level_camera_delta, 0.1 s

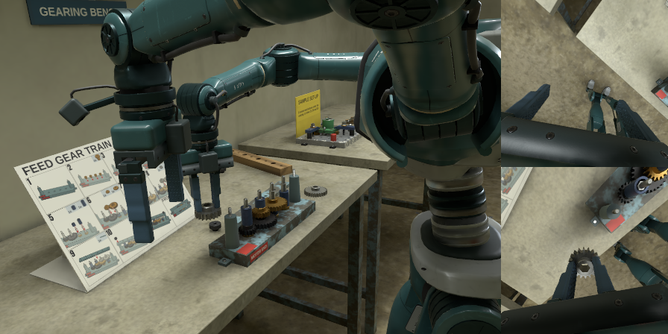R -107 315 766, 0 100 0, 91 1 42, 27. L -125 202 477, 0 100 0, 13 0 99, 110. Base. Camera 492, -2 30 95, 100 6 0

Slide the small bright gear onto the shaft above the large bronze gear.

R527497548500500499473 L500500500 B500500500
